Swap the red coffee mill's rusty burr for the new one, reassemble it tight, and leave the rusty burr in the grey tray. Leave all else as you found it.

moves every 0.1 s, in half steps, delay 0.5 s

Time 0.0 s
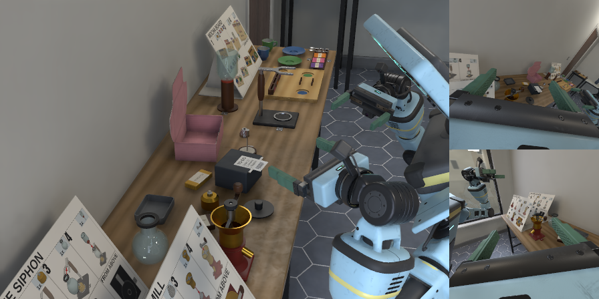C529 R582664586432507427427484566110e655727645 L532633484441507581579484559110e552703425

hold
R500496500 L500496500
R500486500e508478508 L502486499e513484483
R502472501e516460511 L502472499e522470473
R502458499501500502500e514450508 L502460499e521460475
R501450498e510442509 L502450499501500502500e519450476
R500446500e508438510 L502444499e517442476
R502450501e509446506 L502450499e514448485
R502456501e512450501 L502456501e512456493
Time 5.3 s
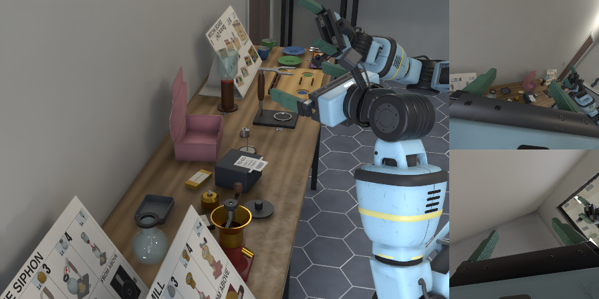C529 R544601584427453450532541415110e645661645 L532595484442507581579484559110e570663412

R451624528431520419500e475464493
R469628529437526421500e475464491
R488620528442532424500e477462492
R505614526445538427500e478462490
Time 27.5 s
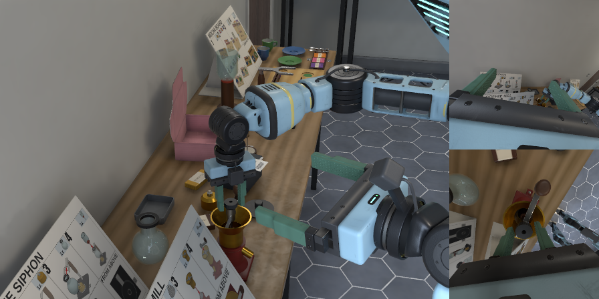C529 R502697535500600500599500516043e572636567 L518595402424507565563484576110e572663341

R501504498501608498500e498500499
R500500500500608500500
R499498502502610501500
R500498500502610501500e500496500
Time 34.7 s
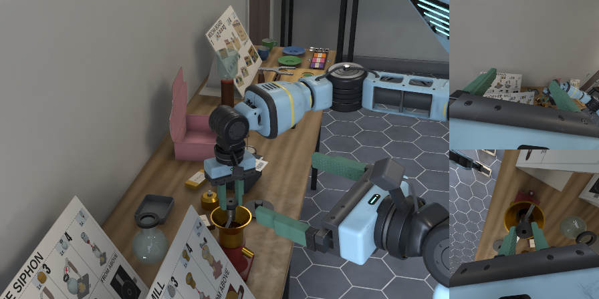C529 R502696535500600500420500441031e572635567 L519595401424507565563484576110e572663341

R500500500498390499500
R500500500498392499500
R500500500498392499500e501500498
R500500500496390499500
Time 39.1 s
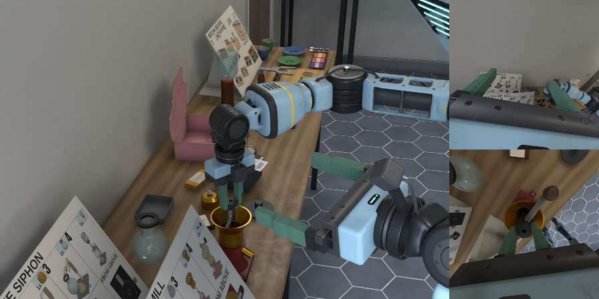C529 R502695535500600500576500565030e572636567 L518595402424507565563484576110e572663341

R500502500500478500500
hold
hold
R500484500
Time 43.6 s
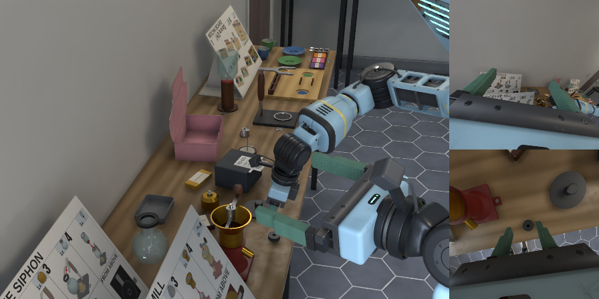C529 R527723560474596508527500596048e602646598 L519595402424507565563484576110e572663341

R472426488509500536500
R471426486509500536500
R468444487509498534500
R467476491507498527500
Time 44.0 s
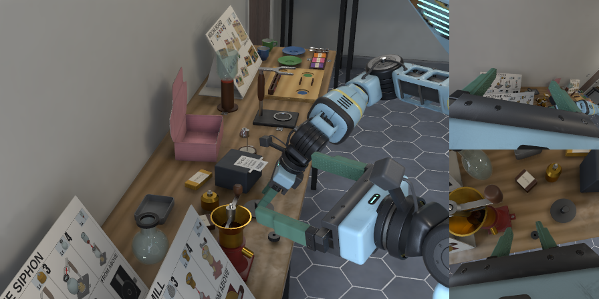C529 R522707557449585514526500597048e606643601 L519595402424507565563484576110e572663341

R476496498504500518500
R488500499
R498500499501500502500
hold
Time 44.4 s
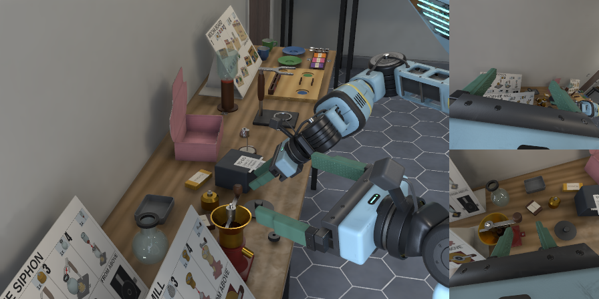C529 R516690554428567519526500597048e606641601 L519595402424507565563484576110e572663341

hold
R500502500
hold
hold
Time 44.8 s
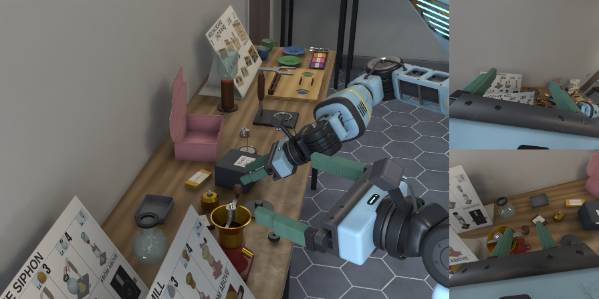C529 R511686553419555521525500597048e605644600 L518595402424507565563484576110e572663341

hold
R487524501e489502493
R474546503
R474548505
R481542503
R491524502
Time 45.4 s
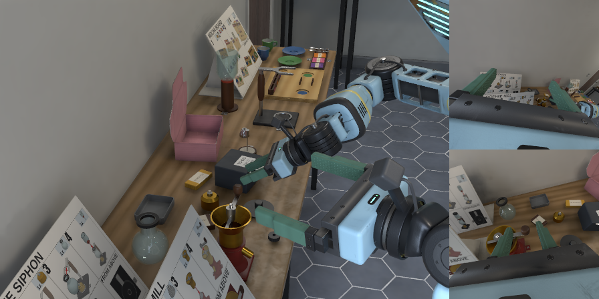C529 R511686553419555521525500597048e605644600 L518595402424507565563484576110e572663341

hold
R500498500
R500498500500500500460
R499500502500500500460
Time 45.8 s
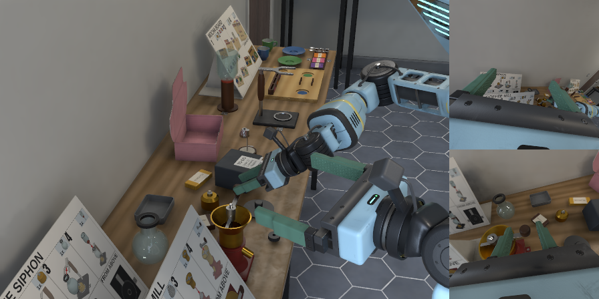C529 R506696554419555521525500597048e602647597 L518595402424507565563484576110e572663341

R499500502500500500460
R500500500500500500466
hold
hold
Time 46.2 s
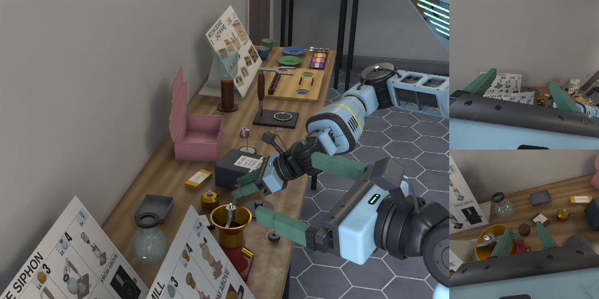C529 R506697554419555521525500597048e601648597 L519595401424507565563484576110e572663341

hold
hold
R500480500
R500460500
R502444499
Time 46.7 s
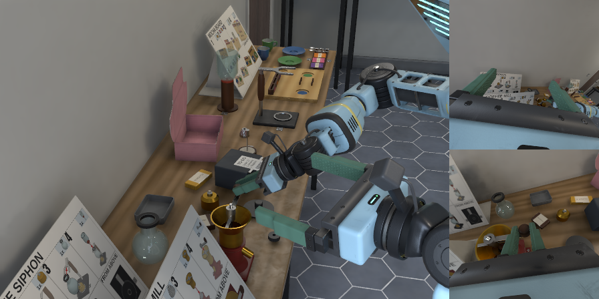C529 R506697554419555521525500597022e601648597 L518595401424507565563484576110e572663341

R509446496
R529470485
R551504472500498500500
R564540463
R565564460500498500500
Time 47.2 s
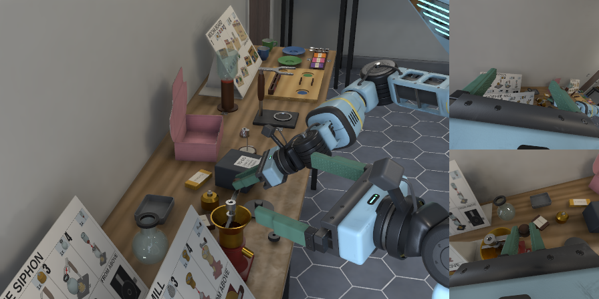C529 R506691554419555521525500597022e602646598 L518595402424507565563484576110e572663341

R557580458500496500500
R545588456e493548481
R529594456500498500500e483552472
R513598458500496500500e480558466
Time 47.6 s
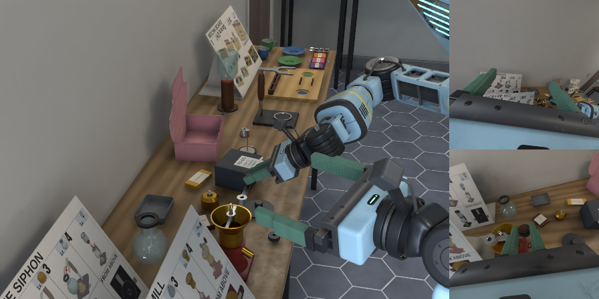C529 R514688550419555520524500597022e604643600 L518595402424507565563484576110e572663341

R500604463e479560461
R486598467500498500500
R483592477500498500500
R485582486500496500500
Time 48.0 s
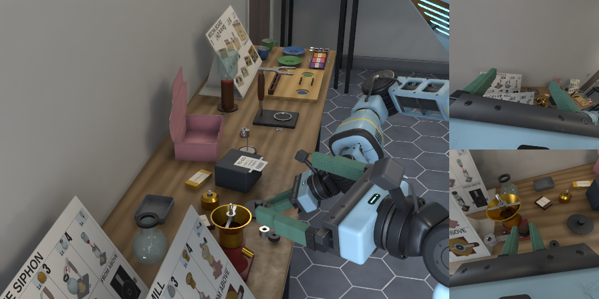C529 R526706540418555519522500597022e604653597 L519595402424507565563484576110e572663341

R491558494
R499534498
R502516501
hold
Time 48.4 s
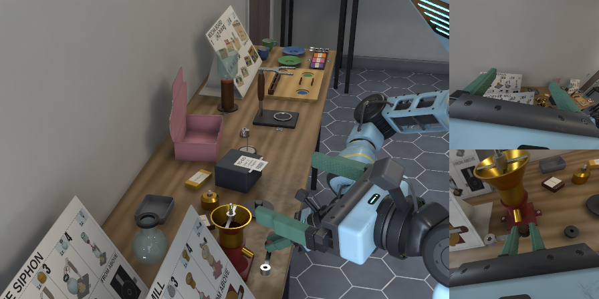C529 R524728532418555517520500598022e599666589 L518595402424507565563484576110e572663341

hold
hold
hold
hold
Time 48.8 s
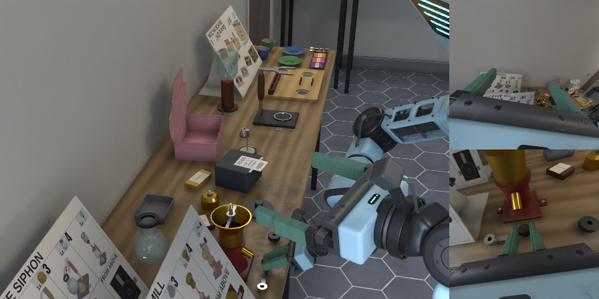C529 R523738531417554516519500598022e599673583 L519595401424507565563484576110e572663341

R502510501499500498514
hold
hold
R498496501
R504484499
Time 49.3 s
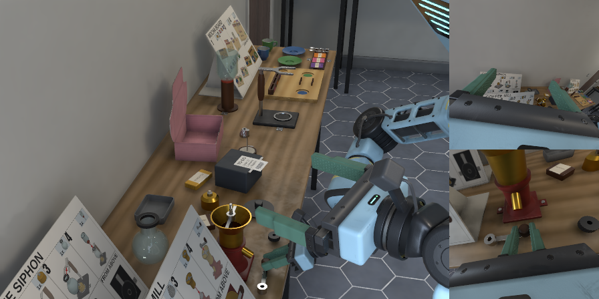C529 R523738531417554516519499598022e599673583 L519595401424507565563484576110e572663341

R511464497
R511442499500500500540
R506424502500498500540e498460524
R497416503499496502540e497452526
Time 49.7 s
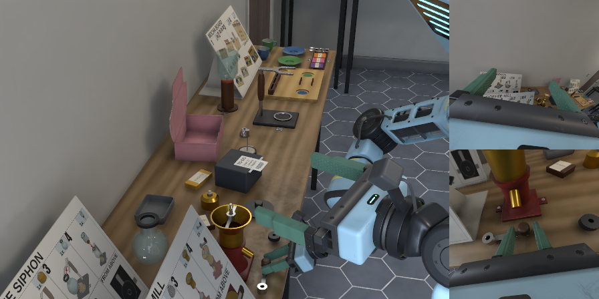C529 R523740531418554516519500598036e599674583 L518595402424507565563484576110e572663341

R486414506501496502529
R477418508501496502500
R471430507499496502500
R469454508499496502500
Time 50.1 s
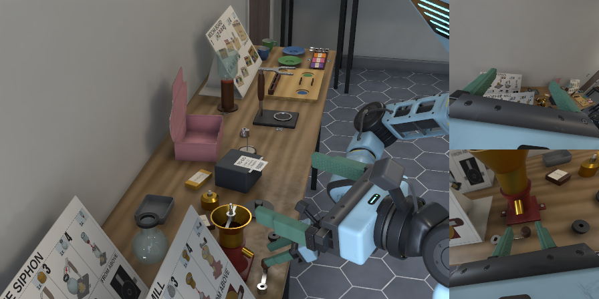C529 R525727531417554515518500598061e599668588 L518595402424507565563484576110e572663341

R467484506
R474502503
R487502501
hold
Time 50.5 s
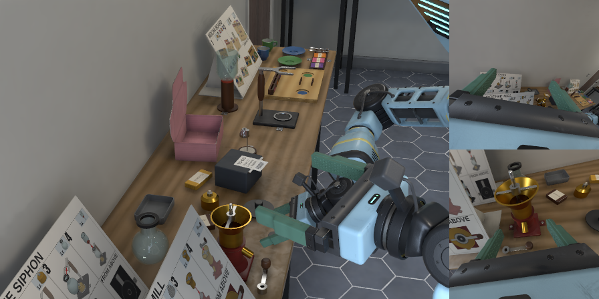C529 R521712532416553513515500599090e599660591 L519595401424507565563484576110e572663341

hold
hold
hold
hold
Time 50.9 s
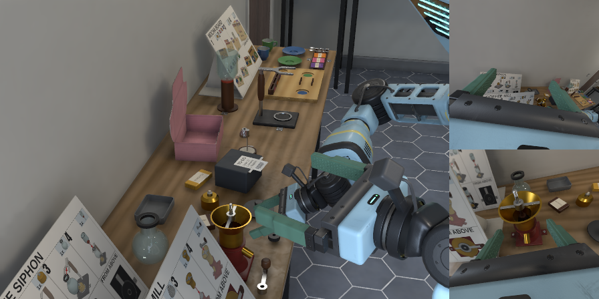C529 R515708533416552512514500599090e597657592 L518595402424507565563484576110e572663341

hold
R479518502
R458536503
R447542504
R449538505
R460528504
R470518504
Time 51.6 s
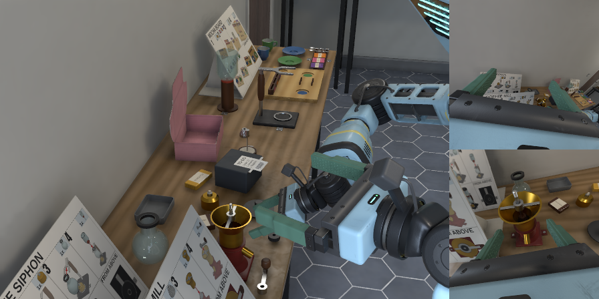C529 R515708533416552512514500599090e597657592 L518595402424507565563484576110e572663341

R485510502
hold
R500502500
R500500500500500500460
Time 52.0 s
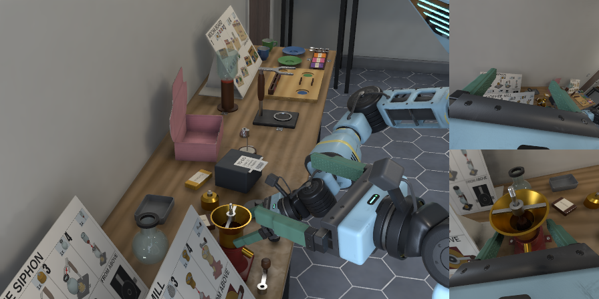C529 R504717534416552512514500599090e592661586 L518595402424507565563484576110e572663341

R500500500500500500460
R500500500500500500460
R500500500500500500460
R500500500500500500490
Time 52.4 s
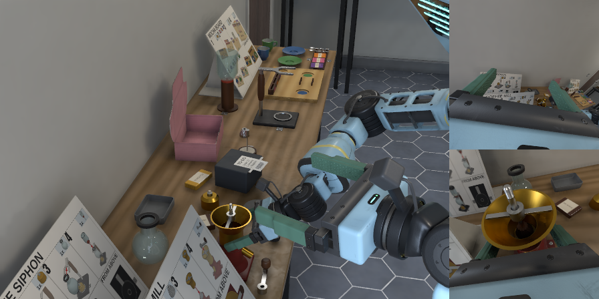C529 R501719535416552512514500599090e592661585 L518595402424507565563484576110e572663341

R500500500500500500490
R500500500500500500490
hold
hold
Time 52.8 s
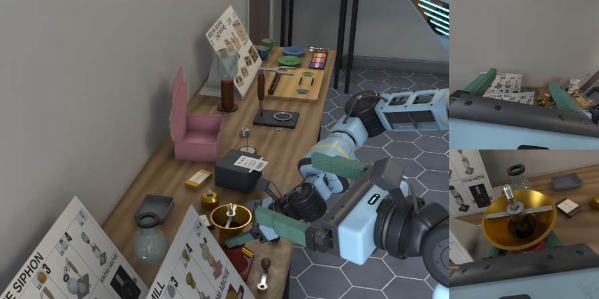C529 R501719535416552512514500599059e592661585 L518595402424507565563484576110e572663341

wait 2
R502480501e496484505
R502460501e497472512
R500438500
R500428500
R500422500
R500424500
R498424499
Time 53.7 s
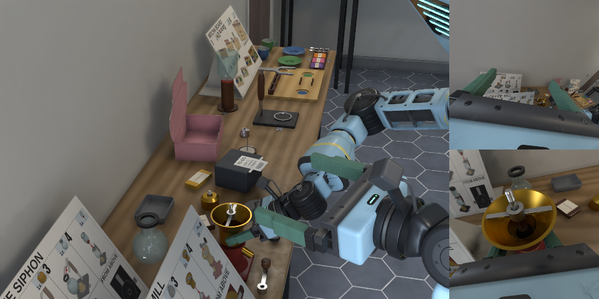C529 R501716535416552512514500599059e591660585 L518595402424507565563484576110e572663341

R499428502
R506442514500504500500
R514462533499510502500
R525496559499516502500
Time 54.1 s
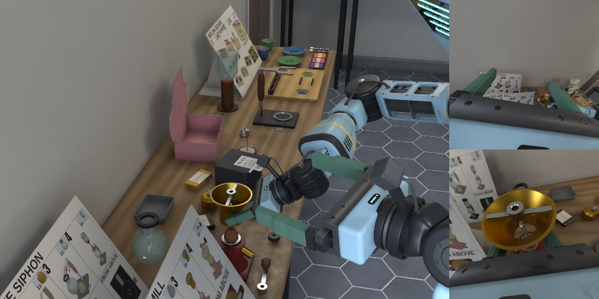C529 R501700535416552512514500599059e591652588 L519595402424507565563484576110e572663341

R534528580500520500500e540504529
R536556582500524500500
R532570573502524501500
R529586560502524501500
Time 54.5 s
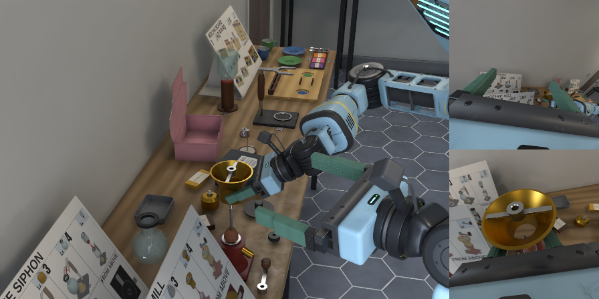C529 R503686538416552515517500598059e593644592 L518595401424507565563484576110e572663341

R524592550500524500500
R520598541500524500500
R519600536502524501500
R517602529502524501500e489550470
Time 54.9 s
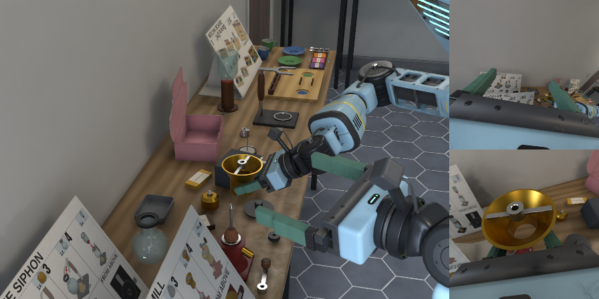C529 R509694553419552527532501595059e600646597 L519595402424507565563484576110e572663341

R515600523500522500500e485550465
R510586515500518500500
R508570508501512498500
R503542503500506500500
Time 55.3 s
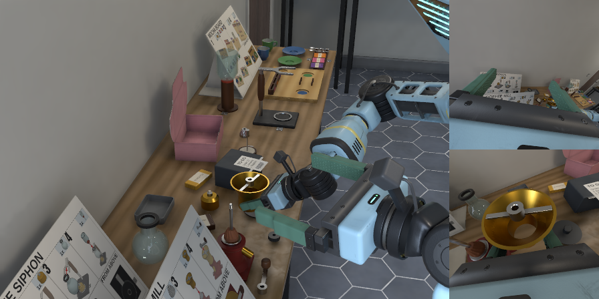C529 R514715564425552542549500587059e602656596 L518595402424507565563484576110e572663341

R502526499
hold
hold
hold
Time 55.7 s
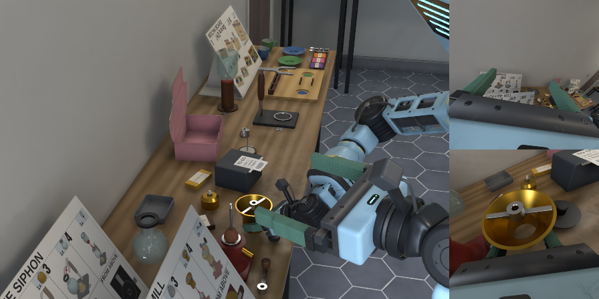C529 R516737569433552553562500578059e600669587 L518595402424507565563484576110e572663341

R502506499
hold
hold
R502508499501500498515
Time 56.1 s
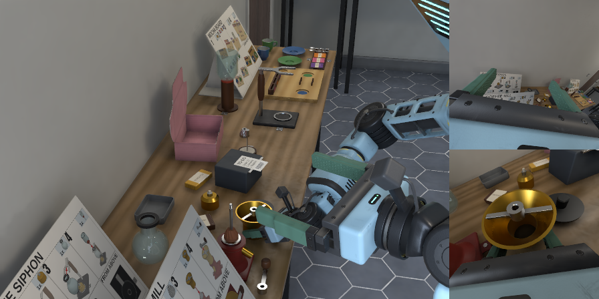C529 R516740569433551554563500578059e599671586 L519595401424507565563484576110e572663341

hold
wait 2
R511490491500500500514
R529476477
R542464466
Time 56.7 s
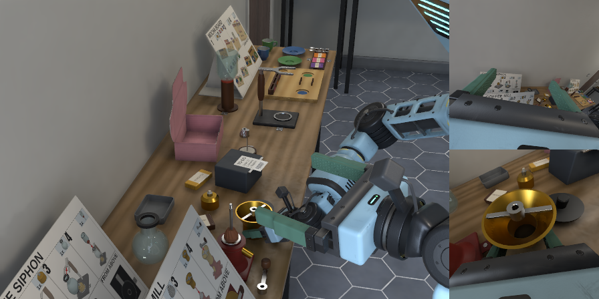C529 R517741569433552554563500578073e599671586 L518595402424507565563484576110e572663341

R548460461
R535452456500498500470
R516438450500494500500e488478505
R493428442499486498500
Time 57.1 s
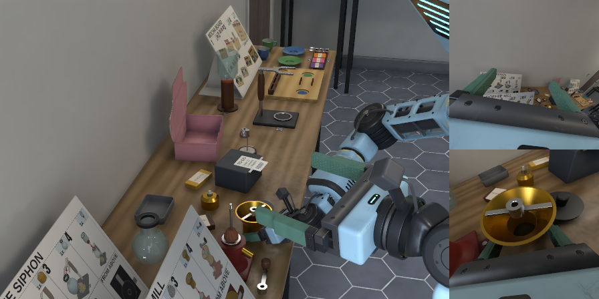C529 R519739567433552554563500578088e600671587 L518595402424507565563484576110e572663341

R472428436499478498500
R459432437499472498500
R456440442497468495500
R456454449497466495500
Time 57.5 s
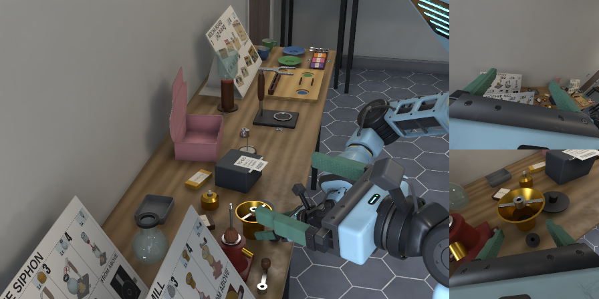C529 R527729558433552553562500579078e601668589 L519595402424507565563484576110e572663341

R455466452497464497500
R455482461499464498500
R458502472499466496500
R469514483499476496500
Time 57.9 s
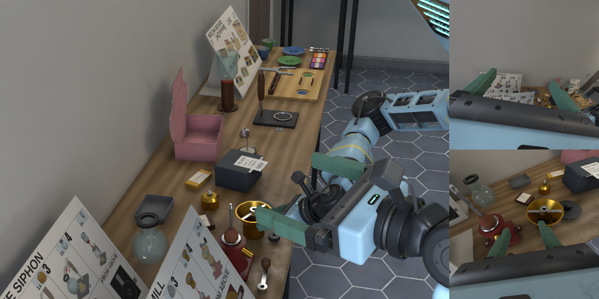C529 R522716546426553542549500587058e597663589 L518595401424507565563484576110e572663341

R486508496498488499500
R498502499
R502500501500500500500
hold
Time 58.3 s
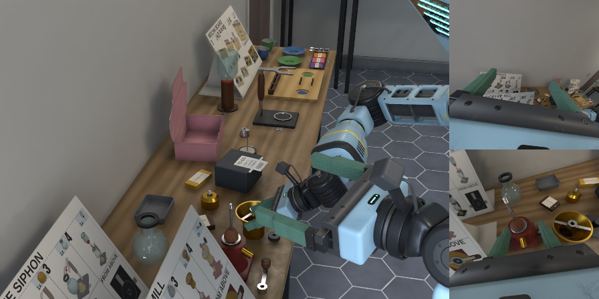C529 R511708535419556518521500598058e594655589 L518595401424507565563484576110e572663341

hold
hold
hold
R483522502
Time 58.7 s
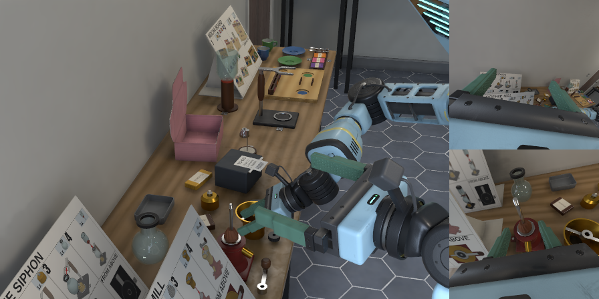C529 R508709534419557511513500599058e594655590 L518595402424507565563484576110e572663341

R468542504
R464544505
R467532506
R483516502
R496504501
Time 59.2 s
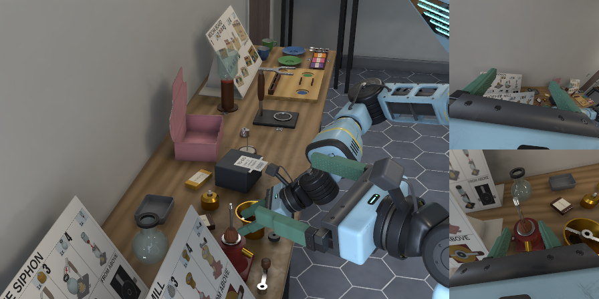C529 R509709534419558511513500599058e594655590 L518595402424507565563484576110e572663341

hold
hold
R500500500500500500460
R500500500500500500460
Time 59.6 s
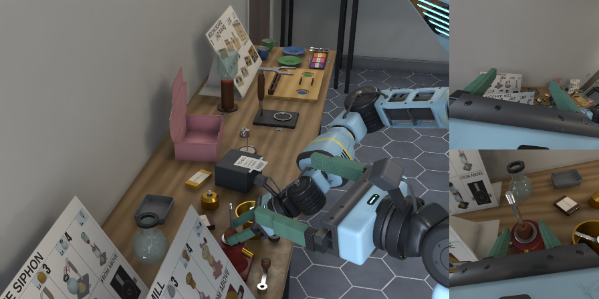C529 R501718535419558511513500599058e591659585 L518595402424507565563484576110e572663341

R500500500500500500460
R500500500500500500460
R500500500500500500490
R500500500500500500490
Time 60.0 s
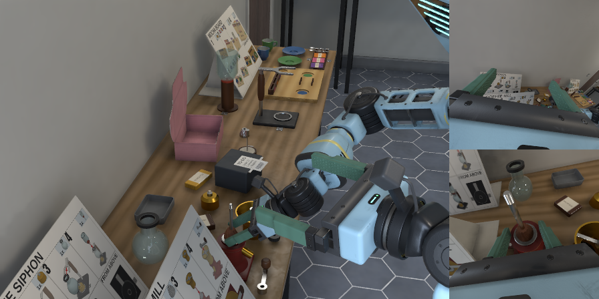C529 R500718535419557511513500599058e591659585 L518595402424507565563484576110e572663341

R500500500500500500490
hold
hold
hold
